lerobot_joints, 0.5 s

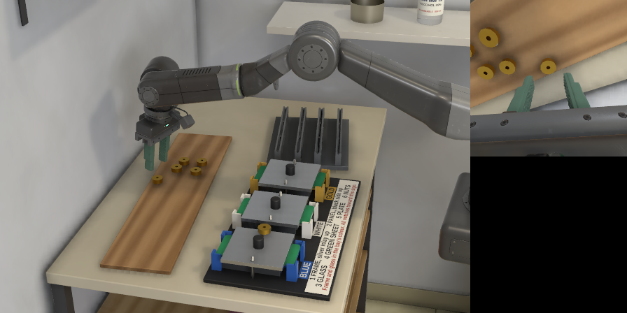R joints -12 77 22 -3 74 23, 847 88 72, 14 -2 -99, 18 98 0, 42. Torso joints 469. Base. Camera 17 1526 948, 35 -81 -47, -92 -39 -2
{"j1.pos": -11.9, "j2.pos": 76.9, "j3.pos": 21.9, "j4.pos": -3.1, "j5.pos": 73.6, "j6.pos": 23.0, "grip.pos": 38, "t1.pos": 469.0, "forward.pos": 0.0, "left.pos": 0.0, "turn_left.pos": 0.0}

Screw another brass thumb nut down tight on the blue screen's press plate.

{"j1.pos": -12.0, "j2.pos": 77.7, "j3.pos": 22.1, "j4.pos": -3.1, "j5.pos": 72.7, "j6.pos": 23.1, "grip.pos": 38, "t1.pos": 468.9, "forward.pos": 0.0, "left.pos": 0.0, "turn_left.pos": 0.0}
